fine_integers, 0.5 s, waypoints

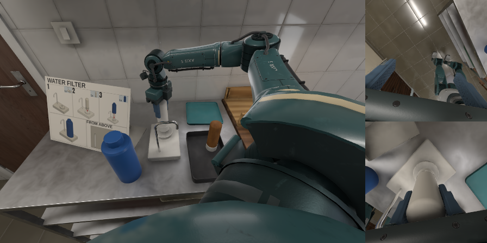R 472 -360 168, 0 0 -100, 26 -97 0, 47. L 403 377 521, 0 0 -100, 0 -100 0, 110. Base. Head -48 43. Camera 85 -61 557, 49 -54 -68, -74 -67 0
47183,-35972,16835,-31107,-4085,-56,4724,40256,37715,52083,31413,23,8,11000,0,0,0,-8369,7507

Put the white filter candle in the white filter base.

47203,-35983,16096,-30998,-4065,-275,3728,40239,37696,52079,31415,21,13,11000,-8,-2,-2,-8349,7500
